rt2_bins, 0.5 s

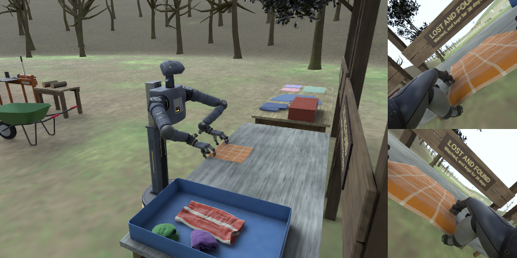R 458 -142 800, 49 0 -87, 87 1 49, 59, tips 15 10 125, 24 84 126, 6 84 126, -10 40 66, -22 39 60. L 457 102 800, 49 0 -87, -87 0 -49, 60, tips 15 -10 124, 24 -84 125, 6 -84 125, -10 -40 66, -21 -39 59. Base. Camera 1160 -1661 1616, -45 82 -34, 88 47 -2

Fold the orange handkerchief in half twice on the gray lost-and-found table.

0 130 128 136 128 128 128 134 128 133 128 128 121 128 128 121 128 128 128 128 128 128 128 130 128 135 128 128 128 140 128 121 128 128 135 128 128 135 128 128 128 128 128 128 128 128 128 128
